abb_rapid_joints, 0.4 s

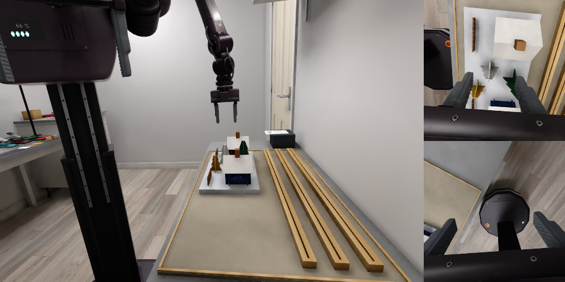R joints 144 -10 -133 96 -29 48 -158, 440 69 378, 0 0 -100, 0 -100 0, 110. L joints 24 141 -106 128 -13 8 41, 24 517 203, 0 0 -100, 56 83 0, 59. Torso joints 838. Base. Camera 739 105 349, -87 41 -27, 45 89 -7
T_ROB_R: MoveAbsJ [144.4,-10.4,-133.5,95.6,-28.9,48.3,-158.0], vmax, fine, tool0;
T_ROB_R: g_MoveTo 110.0;
T_ROB_L: MoveAbsJ [24.3,141.1,-106.4,128.5,-13.3,7.8,41.1], vmax, fine, tool0;
T_ROB_L: g_MoveTo 59.3;
Set_torso [838.3];
Set_base [0.0,0.0,0.0];

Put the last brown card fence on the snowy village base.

T_ROB_R: MoveAbsJ [144.6,-10.2,-133.4,95.8,-28.9,48.3,-158.0], vmax, fine, tool0;
T_ROB_L: MoveAbsJ [23.6,142.5,-101.4,128.8,-16.6,10.0,44.1], vmax, fine, tool0;
Set_torso [837.4];
